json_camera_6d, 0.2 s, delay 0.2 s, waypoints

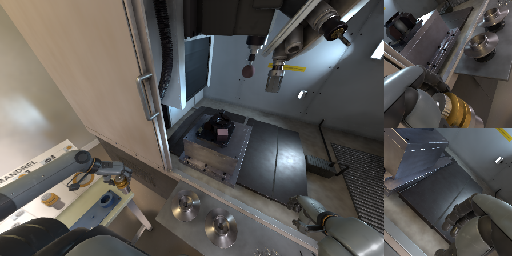R 383 324 478, 1 76 65, 34 -61 71, 30, tips 17 23 124, 26 70 125, 6 70 124, -15 71 121. L -341 254 616, -1 77 63, -91 25 -32, 44, tips 17 -16 123, 26 -76 125, 6 -76 125, -13 -42 57. Base. Head 20 40. Camera 795, 0 -76 -64
{"right": {"position": [0.383, 0.324, 0.478], "rotation": [-0.939, -0.217, 0.268, 0.345, -0.610, 0.714], "gripper": 0.030, "thumb": [0.017, 0.023, 0.124], "index": [0.026, 0.070, 0.125], "middle": [0.006, 0.070, 0.124], "ring": [-0.015, 0.071, 0.121]}, "left": {"position": [-0.341, 0.254, 0.616], "rotation": [0.407, 0.582, -0.704, -0.913, 0.254, -0.318], "gripper": 0.044, "thumb": [0.017, -0.016, 0.123], "index": [0.026, -0.076, 0.125], "middle": [0.006, -0.076, 0.125], "ring": [-0.013, -0.042, 0.057]}, "base": [0.000, 0.000, 0.000], "head": [0.351, 0.699]}

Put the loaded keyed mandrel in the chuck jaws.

{"right": {"position": [0.385, 0.325, 0.477], "rotation": [-0.939, -0.223, 0.262, 0.344, -0.604, 0.719], "gripper": 0.030, "thumb": [0.017, 0.024, 0.124], "index": [0.026, 0.071, 0.125], "middle": [0.006, 0.069, 0.124], "ring": [-0.015, 0.071, 0.121]}, "left": {"position": [-0.253, 0.233, 0.618], "rotation": [0.669, 0.480, -0.568, -0.744, 0.427, -0.514], "gripper": 0.029, "thumb": [0.019, -0.045, 0.116], "index": [0.025, -0.061, 0.121], "middle": [0.006, -0.059, 0.120], "ring": [-0.013, -0.042, 0.058]}, "base": [0.000, 0.000, 0.001], "head": [0.333, 0.688]}
